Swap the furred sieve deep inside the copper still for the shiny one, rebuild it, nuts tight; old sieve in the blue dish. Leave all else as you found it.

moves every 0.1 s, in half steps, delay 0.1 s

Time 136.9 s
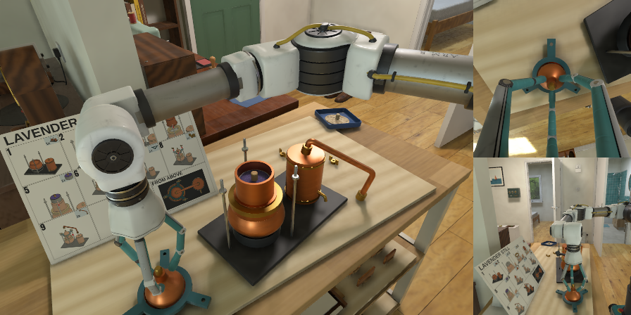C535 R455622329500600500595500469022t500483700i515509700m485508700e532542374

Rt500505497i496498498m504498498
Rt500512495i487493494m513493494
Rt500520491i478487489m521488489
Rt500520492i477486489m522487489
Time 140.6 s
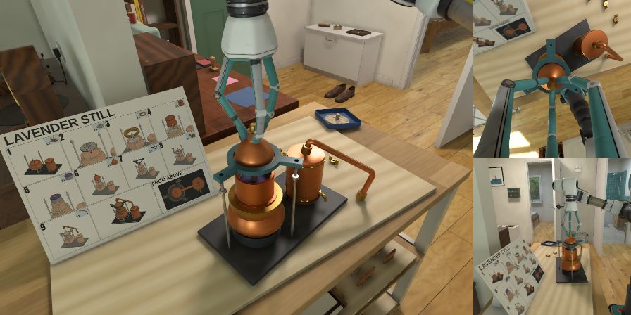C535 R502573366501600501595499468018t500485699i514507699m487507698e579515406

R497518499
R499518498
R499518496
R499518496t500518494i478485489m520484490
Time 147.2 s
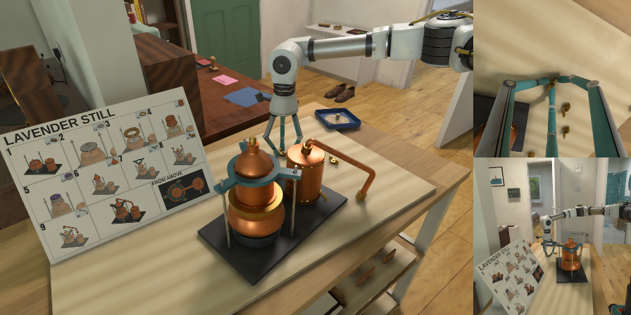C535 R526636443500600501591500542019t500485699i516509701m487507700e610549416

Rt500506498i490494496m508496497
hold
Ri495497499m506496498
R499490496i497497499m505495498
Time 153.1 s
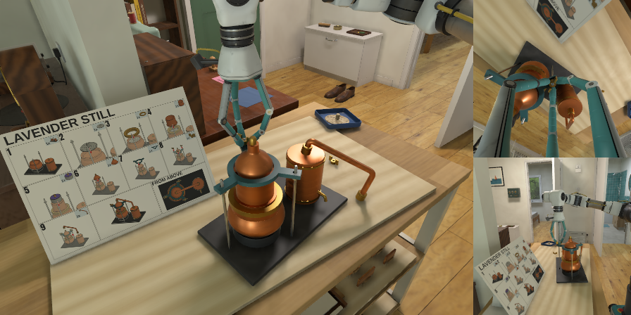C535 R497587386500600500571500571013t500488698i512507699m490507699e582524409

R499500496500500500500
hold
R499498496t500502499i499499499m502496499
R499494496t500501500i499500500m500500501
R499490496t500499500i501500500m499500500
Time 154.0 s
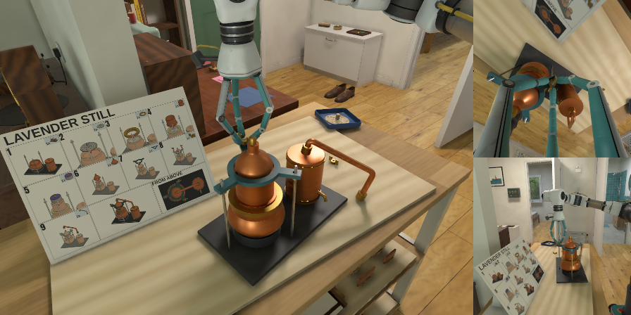C535 R496585390500600500571500571021t500484698i516509699m487509699e582523409

R474498503t500489501i509505500m489505500
R476500458i507504500
R480498428
R502498435
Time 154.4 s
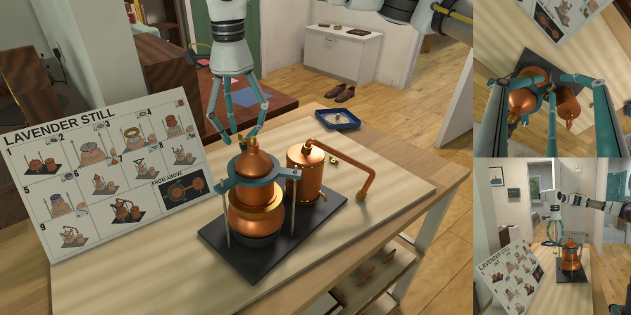C535 R492585385501600500571500571043t500474699i524514699m478520699e578523407

R531498457t500499500m498495501
R557498487m499493500
R573498512m500498500
R554498531
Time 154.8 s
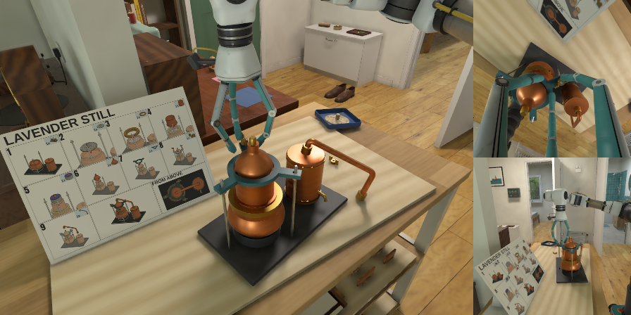C535 R499585382500600500571500571043t500473699i528508699m476513699e583523409

R518500544i496504500m500501500
R481500552
R453500551i497502500e469498490
R444500527
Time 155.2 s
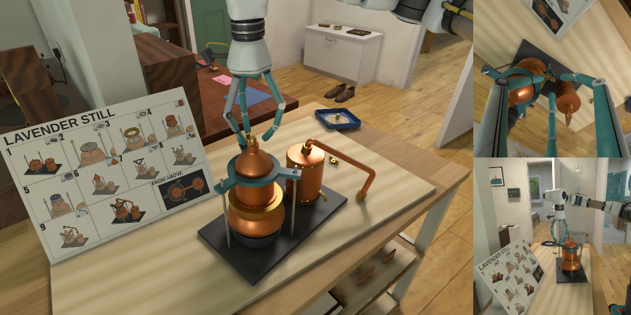C535 R499585390500600499570500571043t500472699i524513699m476514699e585524410

R450498491i500501500
R463498452
R477498427
R501496434m500499500
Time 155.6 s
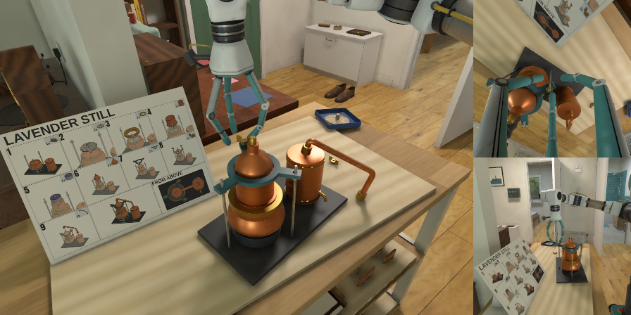C535 R492585387501600500571500571044t500472699i524514700m479520699e578523407

R531498457m498494500
R556496486m499492500
R573498512m500498500
R553498529
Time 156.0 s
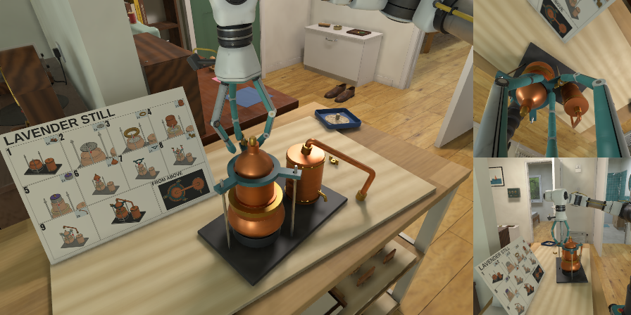C535 R499585382500600500571500571044t500472699i528509700m476513700e583523409

R518500544i496504500m500501500
R481500554
R453498551i496502500
R446498526i499501500
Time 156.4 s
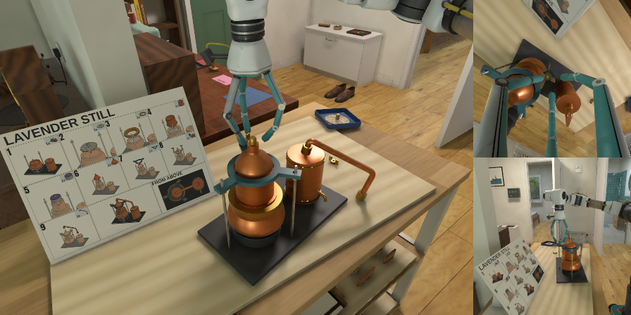C535 R499585390500600499570500571043t500472699i524514700m476513700e585524410

R449498489
R463500452t500502500
R477498427
R501498434
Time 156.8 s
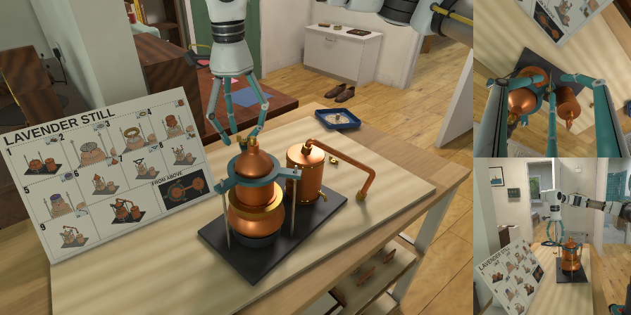C535 R492585385501600500571500571044t500473700i524514700m479521700e578524408

R530498455m498494500
R556498486m499492500e554496519
R573498513m500498500e573498524
R556498530e558502519
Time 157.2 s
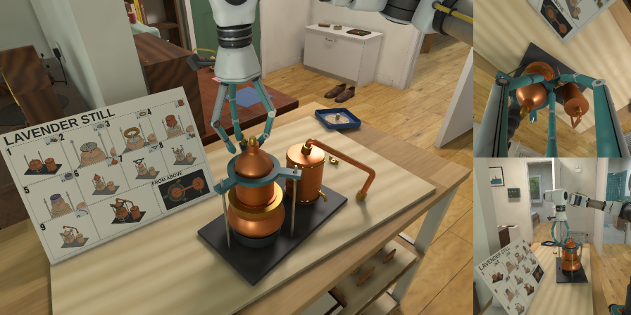C535 R499585382500600500571500571043t500473700i528509699m476513700e583523409

R520498544i496504500m500501500
R481498552
R451498552i497502500
R444500527i499501500
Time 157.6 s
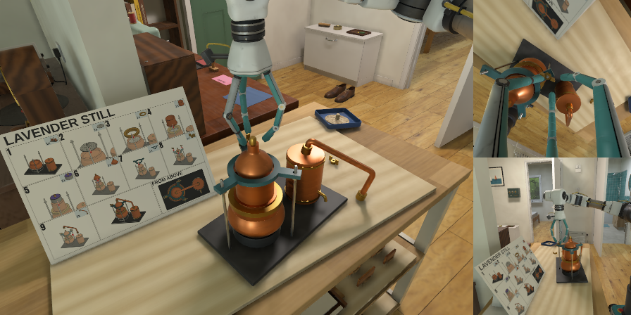C535 R499585390500600499570500571042t500472700i524513700m476514700e585524410

R450500491
R463500452
R477496427
R501496434
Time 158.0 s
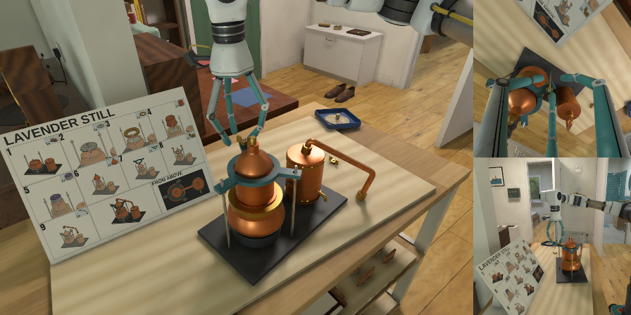C535 R492586385501600500571500571044t500473700i523514700m478521700e578523408

R530498455m499494500
R556498486m499492499
R573498512m500498500
R554498531
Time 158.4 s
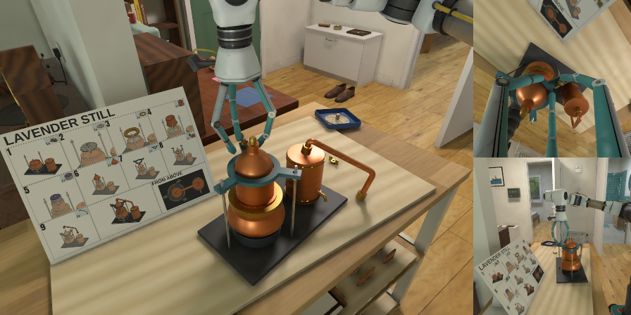C535 R499585382500600500571500571043t500473700i528508700m476513699e583523409

R519500546i496504500m500501500
R483500553
R453500551i497503500
R445498525i499501500e454496485
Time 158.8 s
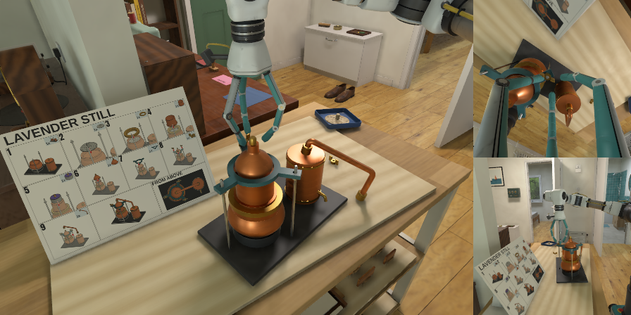C535 R498585391500600499570500571043t500471700i523514700m476513699e585525410

R450498491t500501500
R463498452
R477496427
R488498432
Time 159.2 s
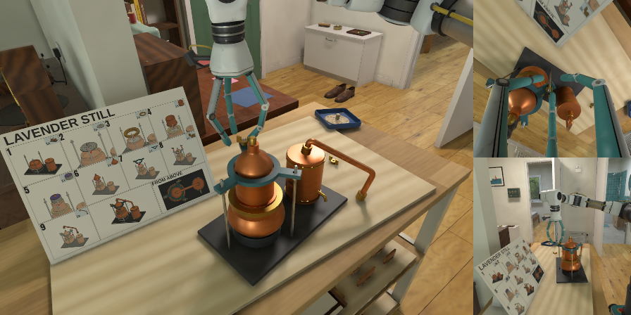C535 R493586387501600500571500571043t500473700i524514700m479520699e578523408

R493498452m498494500
Rm499493500
Rm500497500
Rm500499500
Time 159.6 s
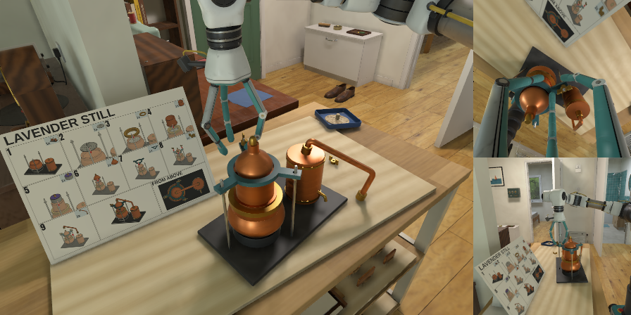C535 R491586381500600500571500571042t500473700i524514700m476513700e576523407

hold
R504498499m500501500
R525498499
R548498504
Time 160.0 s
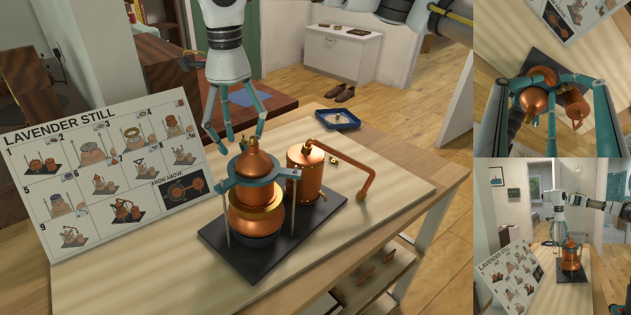C535 R492586381500600500571500571042t500473700i524514700m476513700e577523407

R569498513
R568498522
R537498537
R501500549i495505500
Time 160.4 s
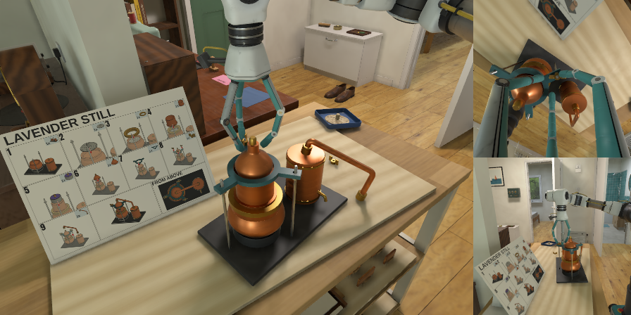C535 R502586384500600500570500571044t500473700i528511700m476514700e587524411

R464498552i494505499
R445500542i498501500
R445500507i500501500
R455500472i501499500
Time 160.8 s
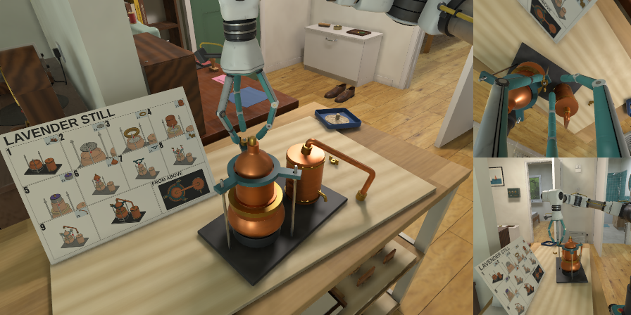C535 R496586392500600499571500571042t500472700i523514700m476514700e582525409

R470498436e462492484
R488496426e474492488
R515496443m499495500e506490500
R545498471m499493500e537500514
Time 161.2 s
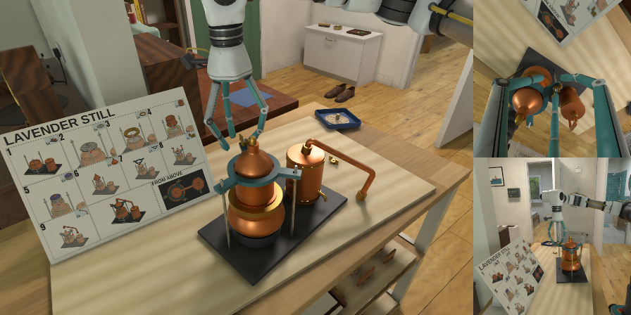C535 R493586382500600500570500571042t500473700i523514699m476515700e577523407

R566498501m500495500
R568498522m500499500
R537498537
R501498549i496505500m500501500
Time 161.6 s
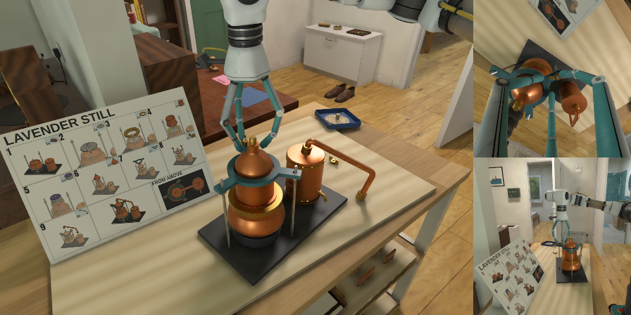C535 R502586385500600500570500571043t500473700i526512700m476513700e587524411

R466498553i494505500
R446500543i498502500
R446500509i499501500
R455500472
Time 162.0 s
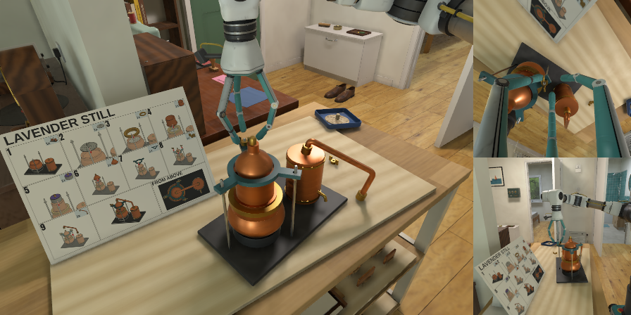C535 R496586392500600499571500571042t500472700i523514699m476513700e582524409

R470498436
R488496426
R515496443
R544498469m499493500
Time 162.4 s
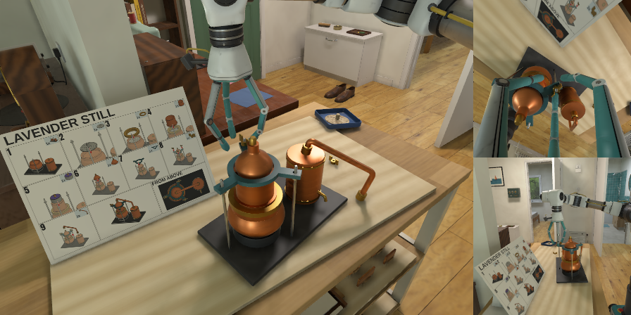C535 R493586382500600500570500571043t500473700i523514699m476515700e577524407

R566498501m500495499
R568498522m500499500
R538498539e543502514
R502500551i496505500m500501500
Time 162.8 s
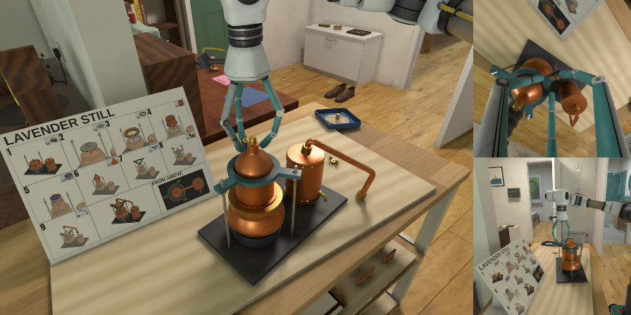C535 R502586386500600500570500571043t500473700i526513700m476513700e586524411

R466500553i494505500
R445500542i498501500
R446500509i499501500
R455498472i501499500
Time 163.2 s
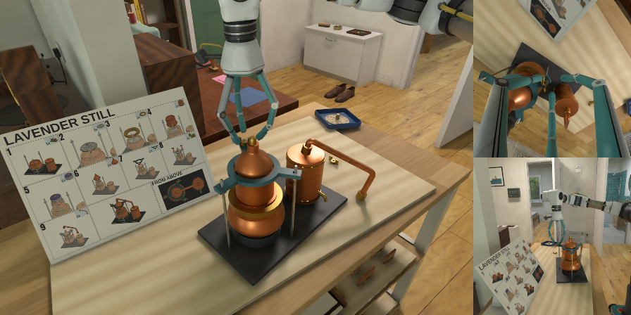C535 R495586391501600499571500571042t500473700i523514700m476513700e582524409

R470498436
R487496424
R515498443
R545498471m498493500
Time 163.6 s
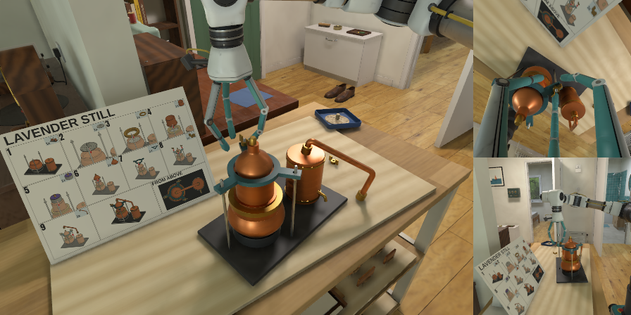C535 R493586382500600500570500571043t500473700i524513700m476515700e577524407

R566496501m500495500
R567498520m500499500
R524502525
R481506524499508498500i495505500m500501500
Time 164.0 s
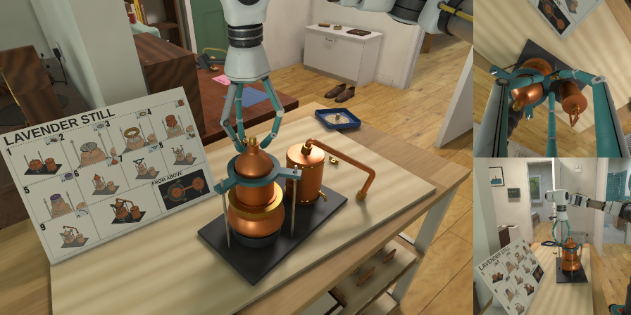C535 R502586384499600500570500571044t500473700i529510700m476513700e586524411

R462506514499548498500i494505500e471494490
R470504505499584498500
R487498499502580499500i499501500
hold
